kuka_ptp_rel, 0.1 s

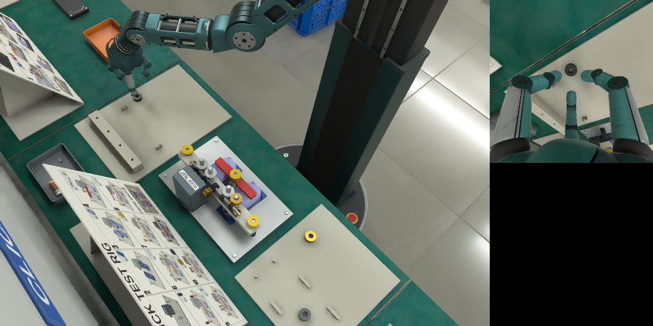R joints 51 31 55 -8 -47 -167, 409 -421 66, 0 0 -100, -50 87 1, 37, tips 0 -27 152, 23 13 153, -23 13 152. Torso joints 797. Base. Camera 732 405 1051, -35 -37 -86, -76 65 3

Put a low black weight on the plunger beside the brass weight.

PTP_REL {A1 0.02, A2 0.19, A3 -0.52, A4 -0.02, A5 0.31, A6 0.04}
GRIP(36.8)
